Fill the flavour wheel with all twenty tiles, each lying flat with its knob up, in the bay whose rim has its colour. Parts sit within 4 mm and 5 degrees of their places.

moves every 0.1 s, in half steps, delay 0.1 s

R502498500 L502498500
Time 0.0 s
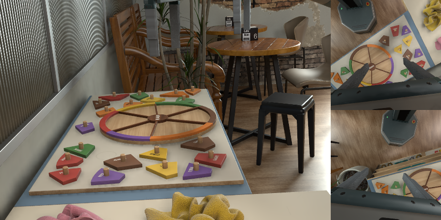C517 R569542630500600500459500409128e621487696 L498540522500600500459500409128e540485449

B501504501
B502514505
B503528510
R498498492 B505541514
B507551517
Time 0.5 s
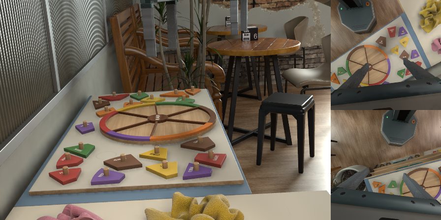C517 R563542623500600499461499408128e616487690 L495540513500600499461499408128e538484442

B507558520
B507562522
B507562522
B507558520
B506551518
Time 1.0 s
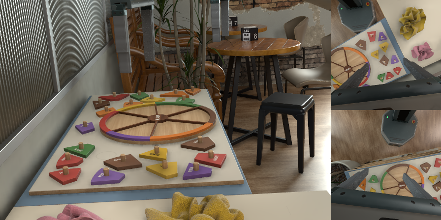C517 R542542586500600500468500405128e591487660 L482540471500600500468500405128e531485406

B505541515
B504529511
B502515506
B505505502
B515500500
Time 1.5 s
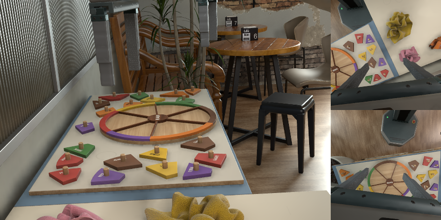C517 R532542567500600501472501404128e576487640 L476541450500600501472501404128e528484383

B528499499
B536499500
B536500500
B529501500
B516501500
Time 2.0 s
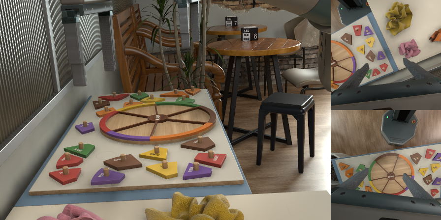C517 R516543572501600500471500404128e562487643 L460542455501600500472500404128e515485388

L516488499
hold
hold
hold
hold
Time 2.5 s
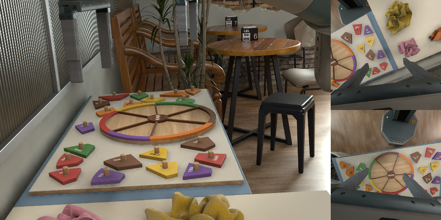C517 R516542572500600500472500404128e559487644 L461540455500600500472500404128e511484388

hold
hold
hold
hold
hold
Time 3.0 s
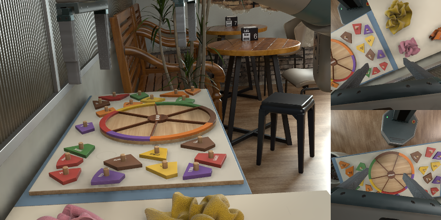C517 R515542572500600500472500404128e558487644 L460540455500600500472500404128e511485388

L495512516500500500460
L489526534500498500460
L479550559500496500460
L470570581500496500460
L462588598500496500460
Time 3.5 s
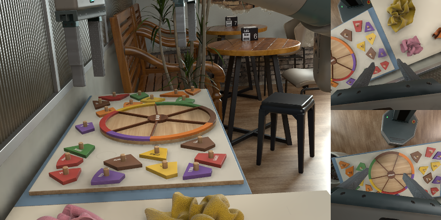C517 R515542572500600500472500404128e558487644 L457545461501600500473500404068e508485391

L455600610500494502483e436530597
L453604616500494502500e435534609
L453606620500494502500e439538615
L453608620502494502500
L453608620502494502500
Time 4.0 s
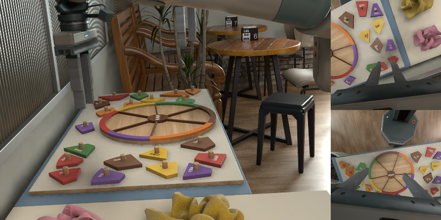C517 R515542572500600500472500404128e558487644 L448565482501600499476500403036e496491410

L453608620502494502500
L453606618502494502500
L457596606
L464582591500496504500
L475566565
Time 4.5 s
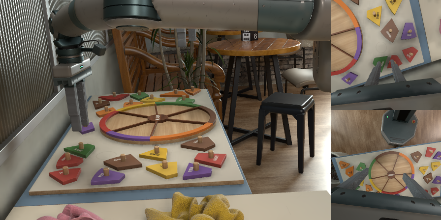C517 R515542572500600500472500404128e558487644 L439586505501600500480500402036e487502434

L486552541
L493534520
hold
hold
hold
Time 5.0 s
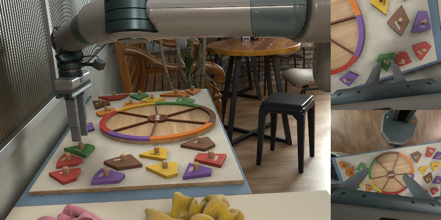C517 R515542572500600500472500404128e558487644 L436595512500600499481499402036e485509444

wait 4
L502496498
hold
hold
L504508498
L504518498502500500500
L504526498
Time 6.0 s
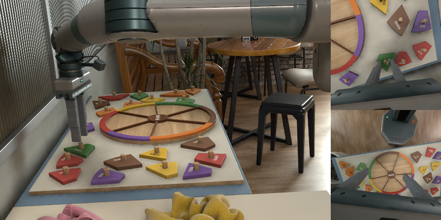C517 R515542572500600500472500404128e558487644 L436595512500600500481500402036e485509444

L502526498
L502522498
L502518498
L502512500
L502508500
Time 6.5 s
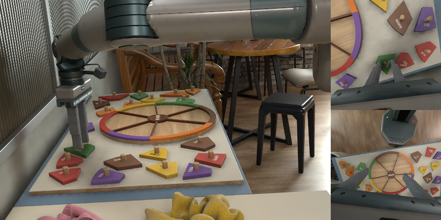C517 R515542572500600500472500404128e558487644 L436600511500600500481500402036e485512444

L502504500
hold
hold
hold
R502498498500500500460 L502498498500500500464
R502498498500500500460
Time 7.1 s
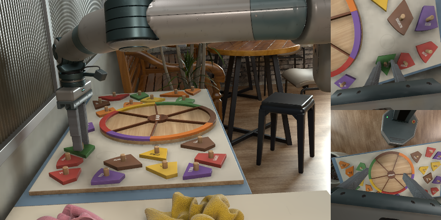C517 R515542572500600500472500404128e558487644 L436601512500600500481500402036e485513444

R502498498500500500460
R502498500
hold
R502498500500500500460
R502498500500500500460 L502498500
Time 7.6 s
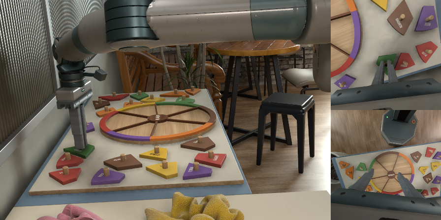C517 R515542572500600500472500404073e558487644 L436601511500600500481500402012e485513444

R502498498500500500469
hold
hold
R500500500500502500500
R492506508500512500500 L502496500
R479512515498524498500 L502490500
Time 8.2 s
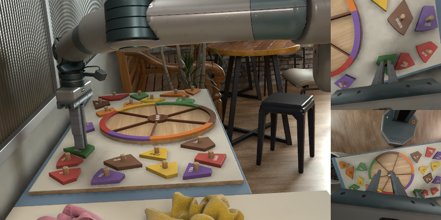C517 R515542572500600500471500404036e558487644 L436601511500600500481500402012e485513444

R461522528498542494500 L504468502500496500500
R444532538496560492500 L508444506500490500500e500466510
R430542547494574490500 L519426519500470500500
R422546553492584492500 L532422535500446500500
R415548558490588492500e494532504 L552436554500418498500
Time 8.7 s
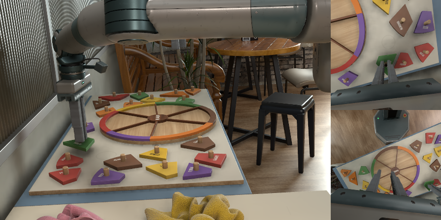C517 R507547578504600497445500417036e557490645 L437595513500600500486500401012e485509444

R413550560490590494500 L563454569500398498500
R413550560490590494500 L571472577500384498500
R411550558488592495500 L573486581500378500500
R411550558488592497500 L574492583500376500500
R411550558488592499500 L576496583500374500500e505480570
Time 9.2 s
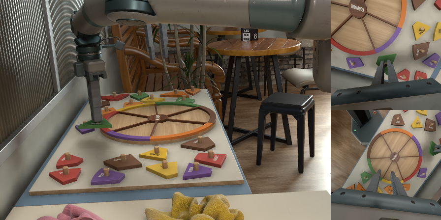C517 R490557589506599487407501463036e556497645 L448586526500600500550500413012e486501451

R411550558488592501500 L576498583500374500500e507480574
R411548558488592503500 L574498583500374500500e511478577
R411548558488592505500 L575498581500374500500e513480577
R409548558488590507500 L574498583500374500500e517480579
R409550556490590510500 L575496581500374500500e518480581
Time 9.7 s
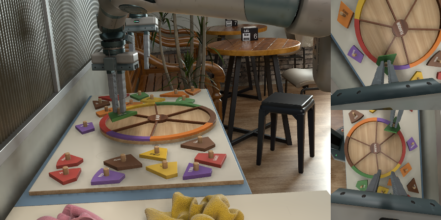C517 R472567601495597477403501525036e555504646 L462586542500600499598500481012e488496464

R409550556490592510500 L574496583500374500500
R409548558491592512500 L575498581500374500500
R409548558491592514500 L575498581502374500500
R409546558493592514500 L575498581502374500500
R409548558495590516500 L575498581502376500500
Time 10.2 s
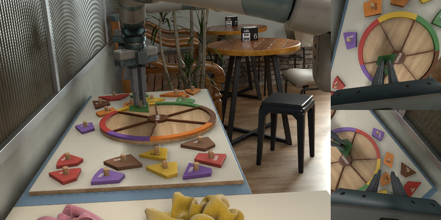C517 R454577613476595479436501576036e553510645 L476586559501600499579500562012e492491480

R409546558495586516500e462522462 L575498581500382500500e542478592
R411546556497578514500 L573498579500392500500e544482592
R420540551499564512500 L567504571500412500500
R432536541502548510500 L555512560500434500500
R451534528502532508500 L540522542500458500500
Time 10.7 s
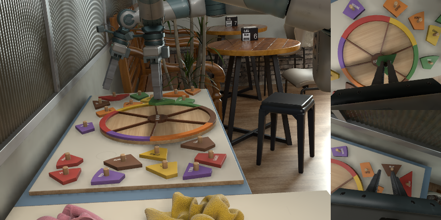C517 R436587624461592494486501599036e547514638 L490586575501600500513500599012e499486497

R469532517502518506500 L527526527500476500500
R486524507 L515520513
hold
L504502500502498502500
hold
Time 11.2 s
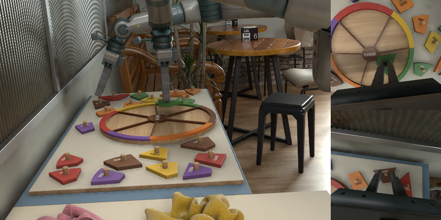C517 R430594629458591500500500600036e543518633 L496591582501600499494501600012e503488504

hold
L500498496
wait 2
R502496496
R504494494 L500498496
hold
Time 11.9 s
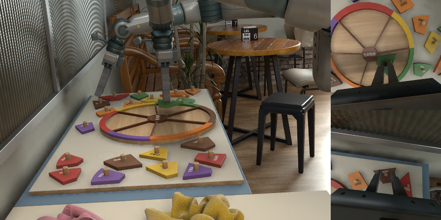C517 R429594629458591500500500600036e543518633 L496591582500600500493500600012e502488504

hold
hold
R500508500 L500512498500498500500
R500520502500502500500 L500526500
R500528502 L500536500
R502528500 L500534498
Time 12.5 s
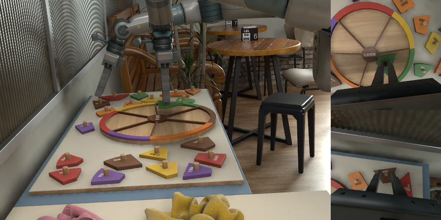C517 R430595629458591500501500600036e543519633 L495592581500600500493500600012e502489504

R502524498 L500526496500500500500
R502516498 L498518492
R502512498 L498512492
L498508492
R502504496 L500504494
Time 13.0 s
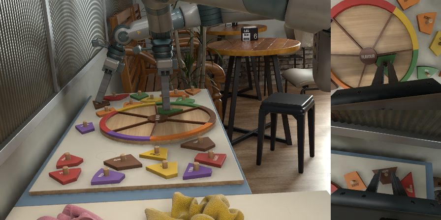C517 R429600629458591500501500600036e542522632 L495598581501600500492500600012e502493504

hold
hold
hold
hold
R502496498500500500464 L502502494498500500524
hold
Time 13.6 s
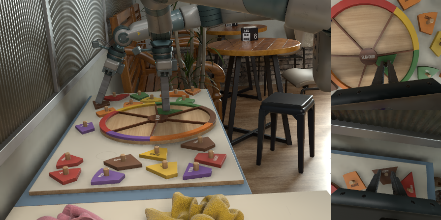C517 R429600629458591500501500600036e542522632 L495598581501600500492500600012e501493504

hold
L500498498
L500494498
R504494498 L500492500502500500500
R504480496500498500500 L500476498
R508454494500494500500 L500454494
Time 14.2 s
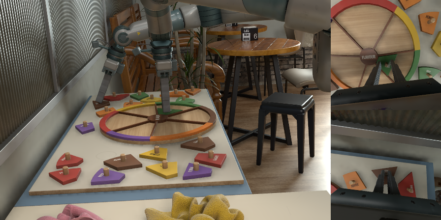C517 R429600629458591500501500600011e542522632 L495599580501600499492501600036e502493504

R519432483500480500500 L497438478
R535420470500460500500 L490436458500498500500
R558428449500434500500 L483448429
R579448433500410500500 L474468403
R594468420500392500500 L469484387
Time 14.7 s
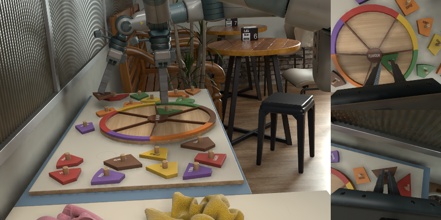C517 R434590625458591493484500599011e546517638 L493589576501600500492500600036e500486498

R602482414498382500500 L465494376500498500500
R606490411498378498500 L465496374
R608494411498376498500 L466498370
R608496411498376498500 L466498372498498500500
R608496411496376498500 L466498372e485486393
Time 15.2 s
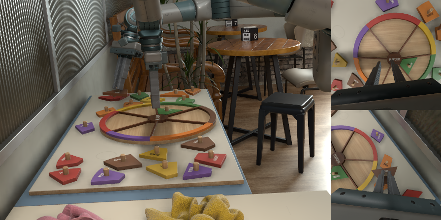C517 R453586610475591467420499560011e554519645 L487587553500600500491500600036e494480477

R610498411496376498500 L466498372498498500500e489488393
R610498411498376498500 L466498372e491492391
R610498413498376498500 L466498372e489510379
R608496413498376498500 L466498372500498500500e490526373
R608498415498378498500 L466498370
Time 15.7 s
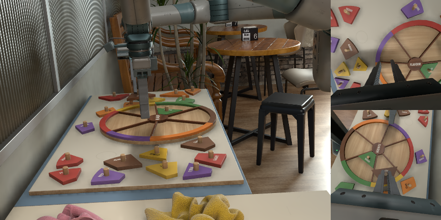C517 R473586593508591459402500481011e551521642 L479587528500600500490500599036e492477454

R608498415498378498500e456496452 L466498372e502534372
R610498417500380498500 L466502372498498500500e506542374
R608496417500388498500 L468510372
R601500422500404498500 L469518381
R589506432500424498500 L473526395498498500500e512548408
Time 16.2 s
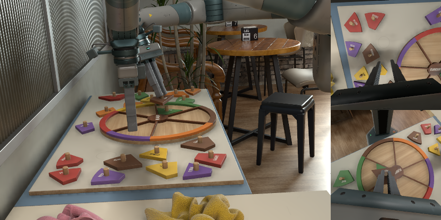C517 R494586577535591477446500416011e544520635 L472588503500600500488500599036e492483428

R570514447498446498500 L480532419e507554430
R548522466498468498500 L486534445
R529522481 L493528470
R514516491500494500500
L500506496
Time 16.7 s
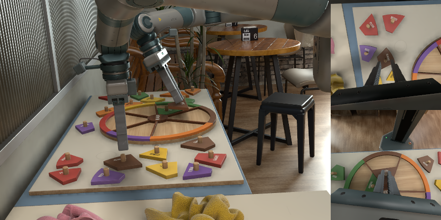C517 R507588567542590492480500402011e541522631 L468594487501600500488500599036e494491414

hold
hold
hold
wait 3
R502498504 L504498504
hold
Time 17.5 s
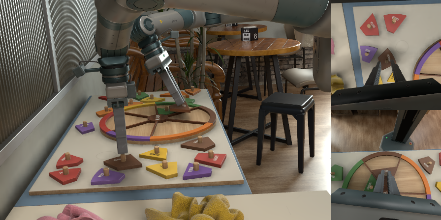C517 R508590566542590492481500402011e541522630 L468595486501600499488501599036e494492414

L504498504
hold
hold
hold
R502514500 L500510500502500500500
R500530500498498500500 L500520502
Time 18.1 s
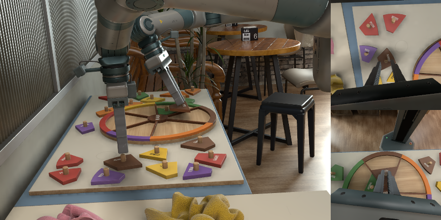C517 R508590567542590492481500402011e541522631 L468595487501600499488501599036e494492414

R500538500 L498528502
R500536500 L500528502
R498528500500500502500 L500524500
R496520500 L502520500500500502500
R496512498 L502512500
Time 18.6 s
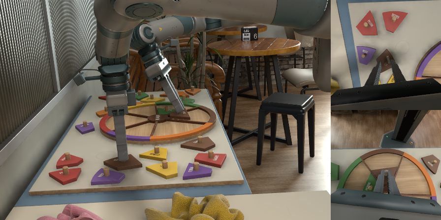C517 R507596567542590492482500402011e541526630 L468600487501600500488500599036e493495415

R496508500 L502508500
R498506500
hold
hold
R502502500500500500525 L502498500500500500464
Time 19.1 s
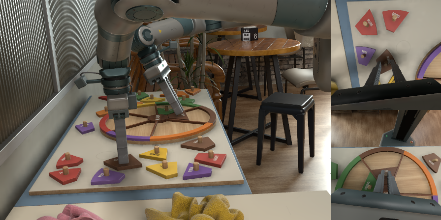C517 R506598567542591492482500402011e540527629 L468602487500600500488500599036e493496415

hold
R502500500
hold
hold
R502494500 L502496500
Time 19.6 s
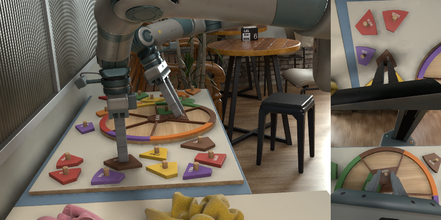C517 R506598567542590492482500402036e540527629 L468602487500600500488500599012e493496415

R504488502 L502490502500502500500
R502466504 L504468506500504500500
R497446512500502502500 L509444514500508500500
R486440535500506506500 L524426537500522500500
R475448563502510510500 L541424566500538500500e494460546
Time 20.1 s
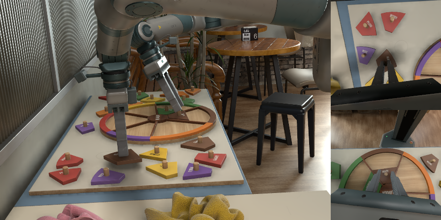C517 R506593567541591492481500402036e541525630 L468597488500600500490500600012e494495415

R460468596503514514500 L562436601500558500500e485464579
R447484620505518518500 L577454625500574500500e479470605
R440494636505522520500 L586472642500584500500
R438498643507524522500 L592486648500588500500
R438498643509524522500e540482542 L592494650500588500500
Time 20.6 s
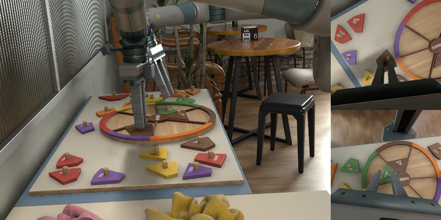C517 R496588587531595490471499404036e547520638 L480587509500600500533500594012e491487429

R436498643509524522500 L594498650500588500500e486510648
R436498643511524523500 L594498650502590498500e493512650
R436498643511524523500 L592498650502590498500
R436500643513524523500 L592498650502590498500
R436500643513524521500 L592498648502588500500
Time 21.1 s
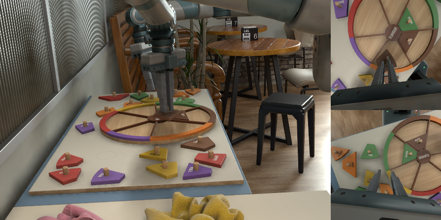C517 R485588613517598491457499410036e554517646 L496586536500600499578500563012e489488458

R436506643513522521500 L594498648502584500500
R438514641513520519500 L592500646502576500500
R444522626511516515500 L582508630502562500500e540526636
R453530606510512510500 L569516611502546500500
R465532573508508508500 L549524578502530500500
